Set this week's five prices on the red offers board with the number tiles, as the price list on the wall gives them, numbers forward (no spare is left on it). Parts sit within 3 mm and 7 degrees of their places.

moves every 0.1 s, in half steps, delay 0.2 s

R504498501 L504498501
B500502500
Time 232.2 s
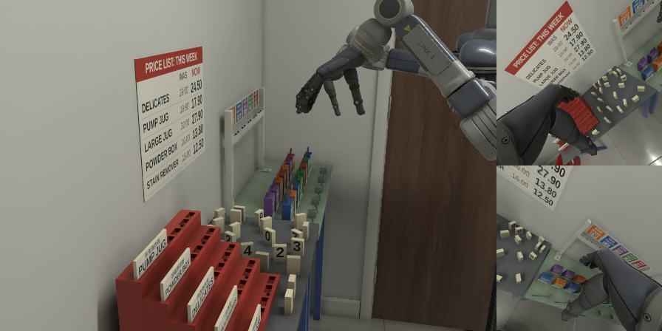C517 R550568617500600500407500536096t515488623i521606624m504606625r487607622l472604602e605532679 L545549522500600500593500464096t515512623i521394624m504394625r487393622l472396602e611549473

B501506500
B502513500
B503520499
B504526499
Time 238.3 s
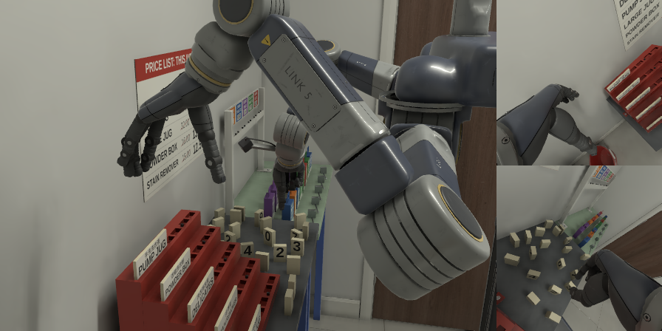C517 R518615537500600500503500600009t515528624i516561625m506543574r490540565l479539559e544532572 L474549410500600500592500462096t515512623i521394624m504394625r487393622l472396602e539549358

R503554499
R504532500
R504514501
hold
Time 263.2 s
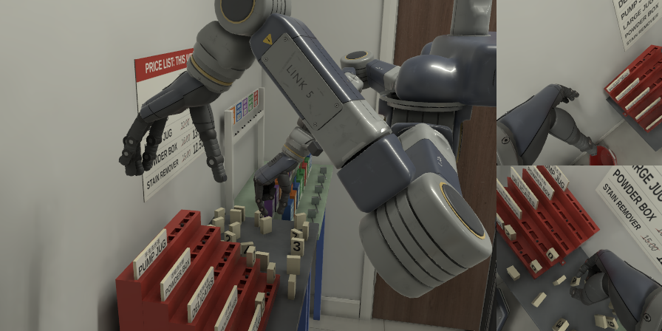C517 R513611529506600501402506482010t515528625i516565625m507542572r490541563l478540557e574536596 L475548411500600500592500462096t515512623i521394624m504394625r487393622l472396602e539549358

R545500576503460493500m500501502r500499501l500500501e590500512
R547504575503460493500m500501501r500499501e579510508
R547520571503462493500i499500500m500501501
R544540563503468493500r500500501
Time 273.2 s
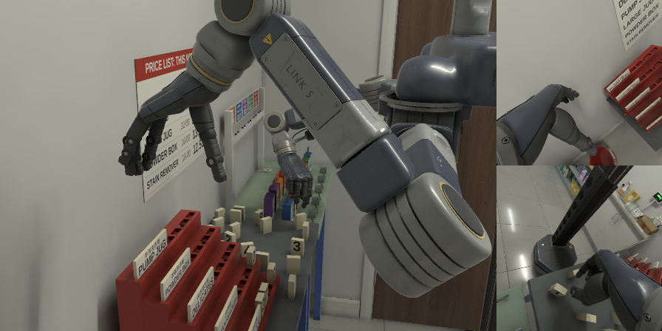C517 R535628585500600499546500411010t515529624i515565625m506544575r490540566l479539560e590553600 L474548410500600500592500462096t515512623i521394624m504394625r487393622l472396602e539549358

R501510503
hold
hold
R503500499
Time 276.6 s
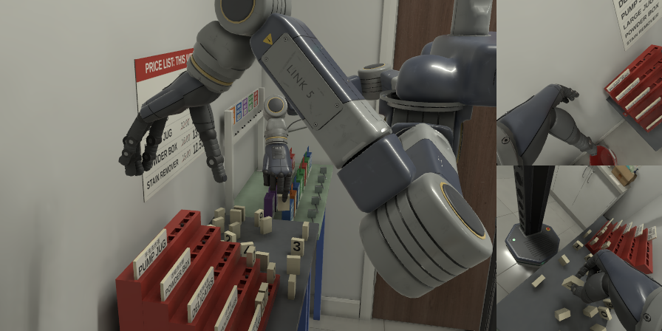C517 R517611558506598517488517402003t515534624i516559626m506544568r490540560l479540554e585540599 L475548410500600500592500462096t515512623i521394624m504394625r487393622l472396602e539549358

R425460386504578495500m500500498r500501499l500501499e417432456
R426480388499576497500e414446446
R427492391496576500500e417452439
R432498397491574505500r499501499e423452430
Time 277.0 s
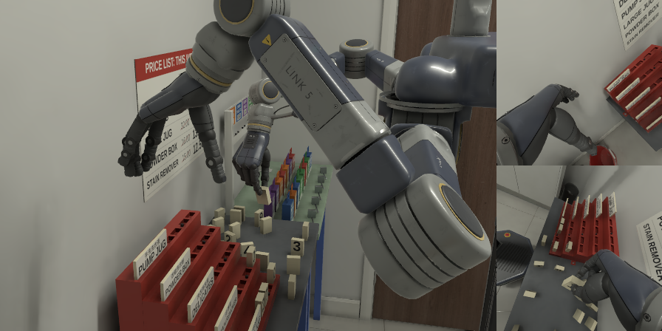C517 R503601536519597515442523422003t515534624i516558626m507544565r490541558l479540553e572528593 L474549410500600500592500462096t515512623i521394624m504394625r487393622l472396602e539549358

R435500400492572510500e429446420
R440500409493566512500e434454413
R446498416493560517500e443478423
R447498416493558517500e443510434
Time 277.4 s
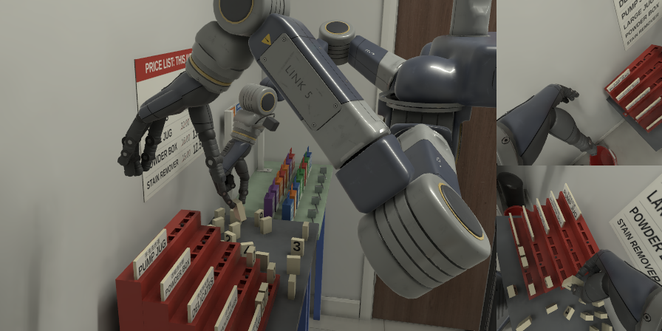C517 R489601512520598499409518462003t515534624i516558626m507544565r490542558l479541552e555516578 L474548410500600500592500461096t515512623i521394624m504394625r487393622l472396602e539549358

R443498410494556519500e434534424
R440500407496554520500e435532405
R450502422500544517500e448522404
R467504443502530512500e464520423
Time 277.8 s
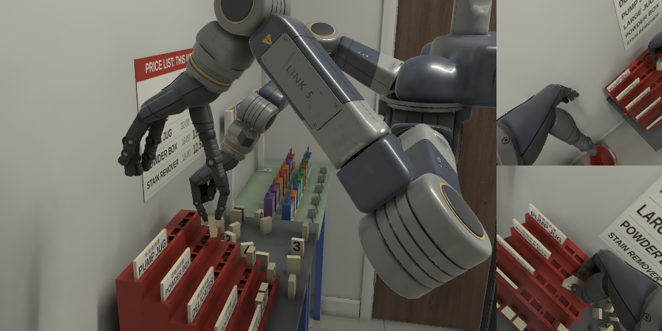C517 R474601489502599488400503508003t515534624i516558626m507544565r490542558l479541552e538518555 L474549410500600500592500462096t515512623i521394624m504394625r487393622l472396602e539549358

R483514472500516506500e479518455
R496522494499506504500
R501514503499502502500
hold
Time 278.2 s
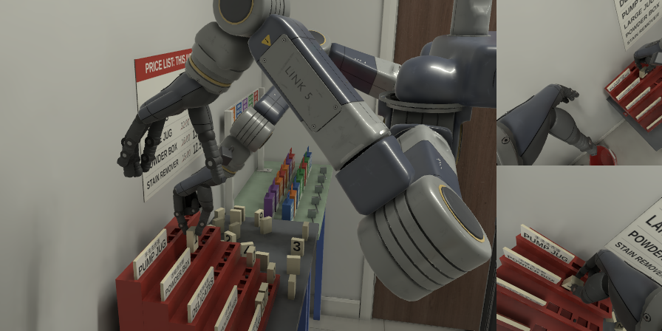C517 R469604481495599488402498522003t515534624i516558626m507544565r490542558l479541552e533522545 L474549410500600500592500462096t515512623i521394624m504394625r487393622l472396602e539548358

hold
hold
hold
hold
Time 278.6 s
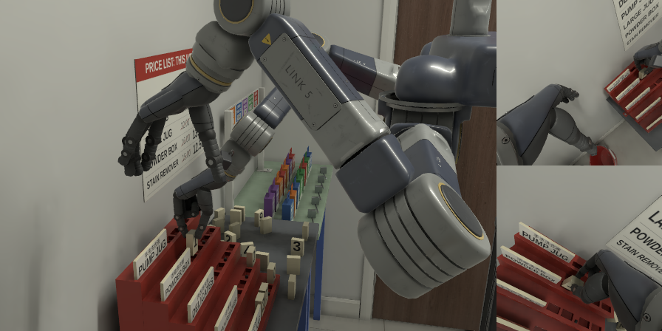C517 R469604481495599488403498522003t515534624i516558626m507544565r490542558l479541552e533522544 L474549410500600500592500461096t515512623i521394624m504394625r487393622l472396602e539548358

R504498501
hold
hold
hold
R504498501
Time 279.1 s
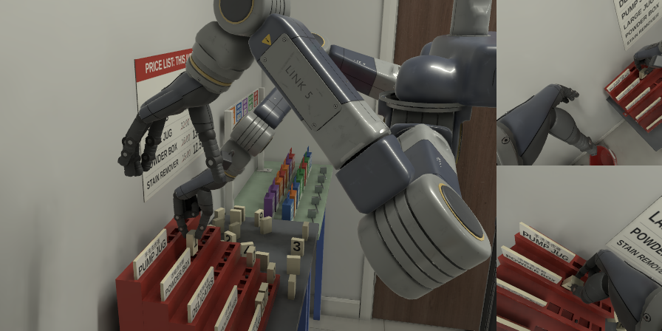C517 R469604481495599488403498522003t515534624i516558626m507544565r490542558l479541552e533522544 L474549410500600500592500462096t515512623i521394624m504394625r487393622l472396602e539548358

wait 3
R502498501499502502500
R502500501500504504500
R503504499
R503506499
R502506501
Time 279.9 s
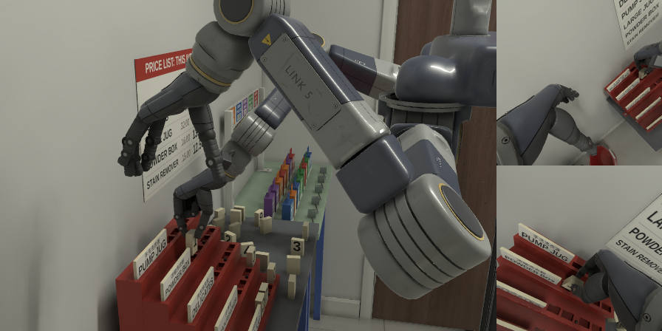C517 R468605481493599488403496524003t515534624i516558626m507544565r490542558l479541552e533522544 L474549410500600500592500462096t515512623i521394624m504394625r487393622l472396602e539548358

R502508501
R504506501
R505502504
R503502503504502500500
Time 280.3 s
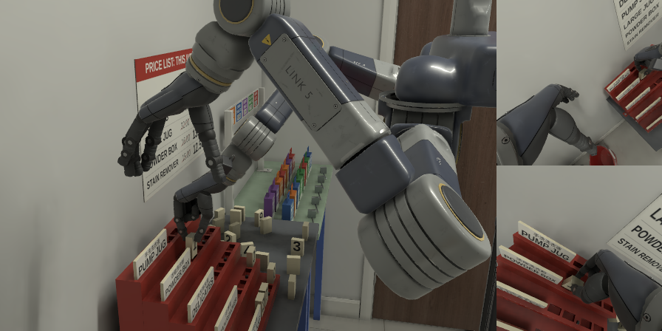C517 R468607481493599489403496524003t515534624i516558626m507544565r490542558l479541552e532523544 L474549410500600500592500462096t515512623i521394624m504394625r487393622l472396602e539548358

R501504496514502497500
R500504489519500497500t502507498
R501506492514500497500
R503510497507500499500
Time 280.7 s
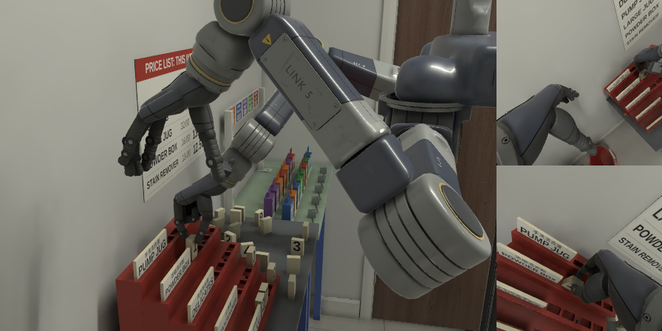C517 R468607481494600493403496525003t515534624i516558626m507544565r490542558l479541552e532524541 L474548410500600500592500462096t515512623i521394624m504394625r487393622l472396602e539548358

hold
hold
R502498501500500500500
hold
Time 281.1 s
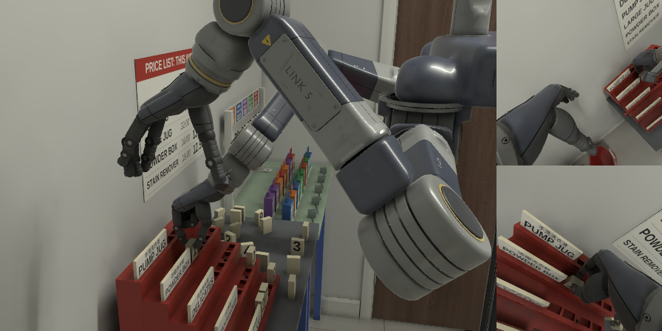C517 R468609480496600500403496524003t516534624i516558626m507544565r490542558l479541552e530525537 L474549410500600500592500462096t515512623i521394624m504394625r487393622l472396602e539548358

Rt501507498i501493497
R504500501t500503499i500497499
Rt500499500i500501500
Rt500498500i500502500
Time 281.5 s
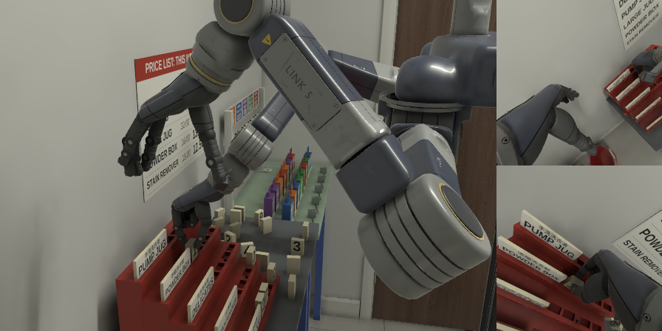C517 R468609480496600500403496524003t516534624i516558626m507544565r490542558l479541552e530525537 L474549410500600500592500461096t515512623i521394624m504394625r487393622l472396602e539548358

Rt500497500i500503500
R502498501t500496500i499504500
R502496501t500496500i499505500m500500502r500500502l500500502
R504486501t499498500m500501504r500500504l500499502e503488497
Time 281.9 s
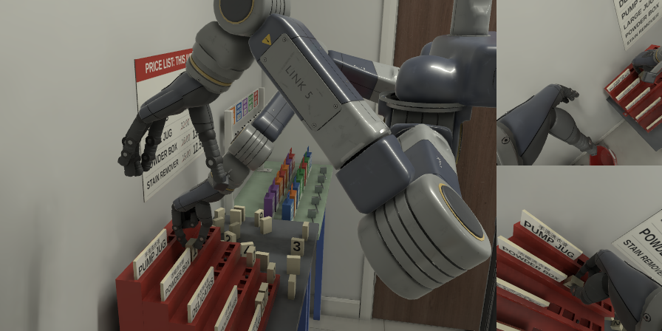C517 R468609480496600500403496524006t516531624i516560626m507544565r490542558l479541552e530525537 L474549410500600500592500462096t515512623i521394624m504394625r487393622l472396602e539548358

R503474503m500500505r500499503l500498505
R507468514m500500503r500500502
R514466534500502500500m500500502r500500502l501499504
R524476564i500499500m500500502r500500502l501500502
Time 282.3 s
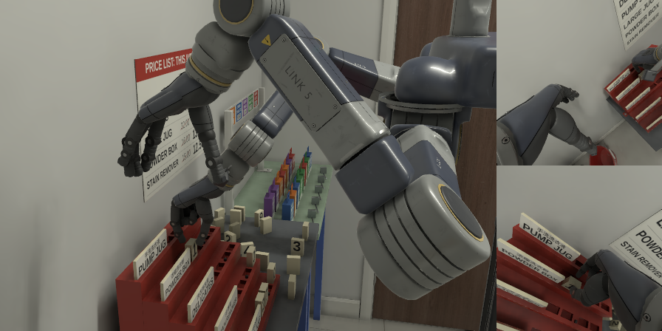C517 R468607480496600500403496524012t515528624i515565626m507545568r490542561l478540555e531523537 L474549410500600500592500462096t515512623i521394624m504394625r487393622l472396602e539549358

R532488591500504500500r500500502l501500502e525490581
R538496608499506497500m500500502r500500502e534494591
R543500619499508497500m499500502e546500600
R543500623500508500500e557502600
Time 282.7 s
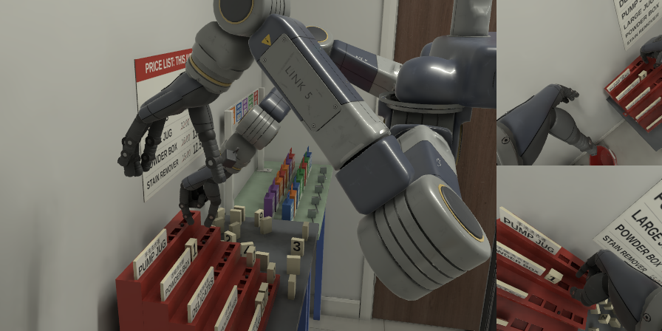C517 R472602493496600501404496526012t515528624i515565626m507544571r490541563l479539559e535519549 L474548410500600500592500461096t515512623i521394624m504394625r487393622l472396602e539548358

R543500623501510498500m500500502r500499501e564494588
R544498621501510498500e570498582
R544498621499510497500r500499501e580510584
R545500624499512497500m500499501e586518580
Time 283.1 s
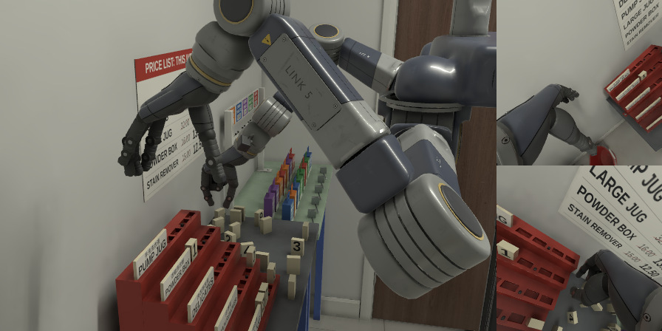C517 R482602523497600501406497533011t515528624i515565626m506544573r490541565l479539559e552517576 L474549410500600500592500461096t515512623i521394624m504394625r487393622l472396602e539549358

R545500624501512498500e594532577
R543500623501510498500e600542568
R543500623499510497500e607550560
R543500623498510499500e602536541
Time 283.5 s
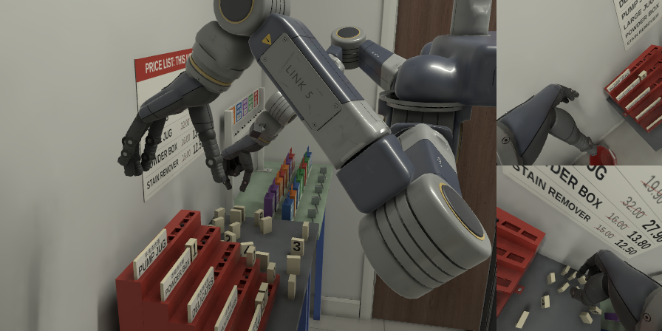C517 R490602547498600500408498540011t515528624i515565626m507543574r490540566l479539559e567521589 L474548410500600500592500462096t515512623i521394624m504394625r487393622l472396602e539549358

R543502623500510500500e598534529
R542514616501508498500e587534520
R537530607501506498500e568530512
R531556584e546534508
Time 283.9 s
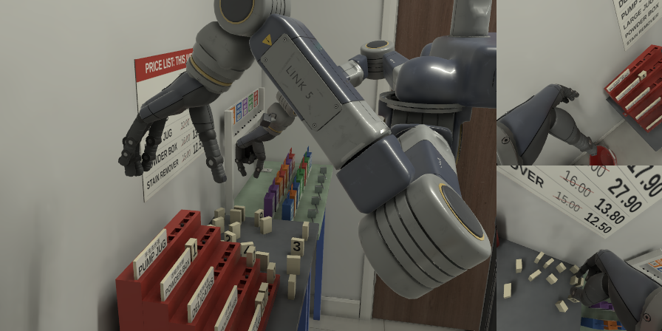C517 R499602574499600500412499547011t515528624i515565626m506543574r490540566l479539559e591530600 L474549410500600500592500462096t515512623i521394624m504394625r487393622l472396602e539549358

R521578556500502500500e524546505
R512588529e503556503
R504588510e493560501 Le500500500
R502570501e492550499
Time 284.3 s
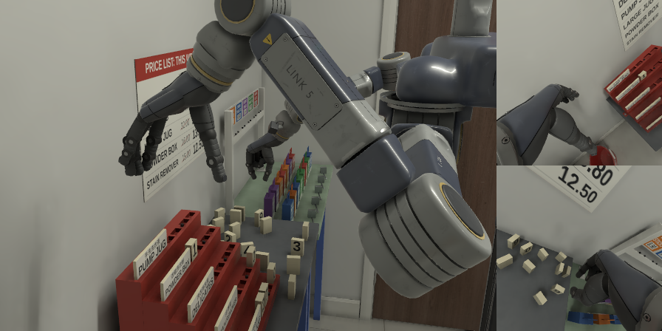C517 R506616594500600499413500550011t515528624i515565626m506543574r490540566l479539559e602542602 L474549410500600500592500462096t515512623i521394624m504394625r487393622l472396602e539549358

R503546497e494536498
R503522499e496518499
Re498506499
R501500498
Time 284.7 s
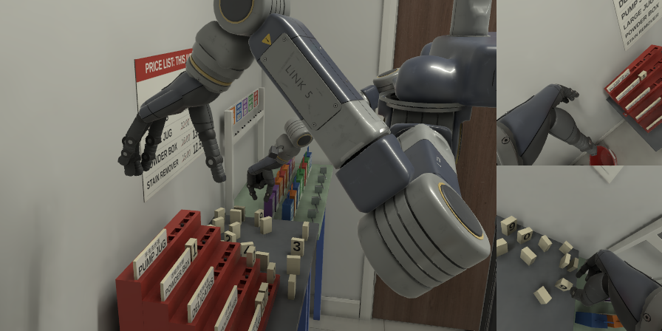C517 R506630594500600499413500550011t515528624i515565626m506543574r490540566l479539559e600550601 L474548410500600500592500462096t515512623i521394624m504394625r487393622l472396602e539549358

hold
hold
R502498501
hold
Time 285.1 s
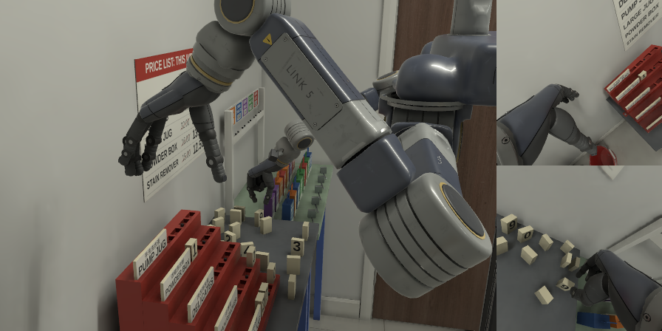C517 R506631594500600500413500550011t515528624i515565626m506543574r490540566l479539559e600550601 L474548410500600500592500462096t515512623i521394624m504394625r487393622l472396602e539549358

R501504498
R499512497
R498522499
R500528500
R503530499e494518498
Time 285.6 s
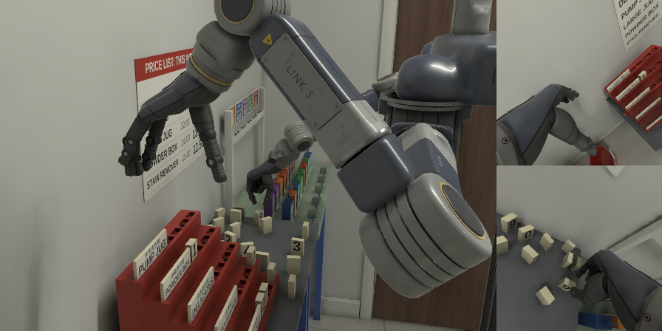C517 R505632594500600500413500550011t515528624i515565626m506543574r490540566l479539559e600551601 L474548410500600500592500462096t515512623i521394624m504394625r487393622l472396602e539549358

R503524499t500502500i500497500e494514498
R502516501t500505500i500494500e494512498
R502510501i500494500e496508499
R503506499t500505500i501493500e498506499
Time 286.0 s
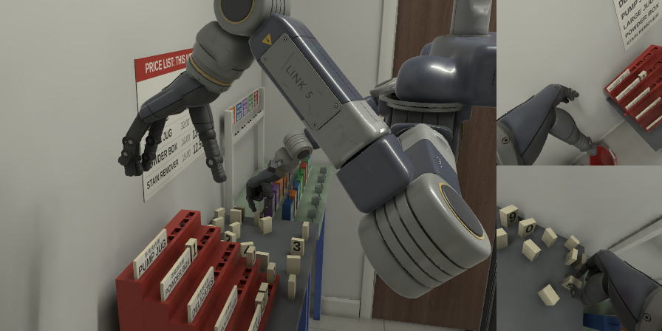C517 R505639594500600500413500550008t515530624i515562626m506543574r490540566l479539559e599556600 L474548410500600500592500462096t515512623i521394624m504394625r487393622l472396602e539549358

Rt500505500i501493500e498502499
Rt501503499i501495498
R502498501t501507498i501492497m500500497r500500498l500501498
R502488501r500500497l501500497
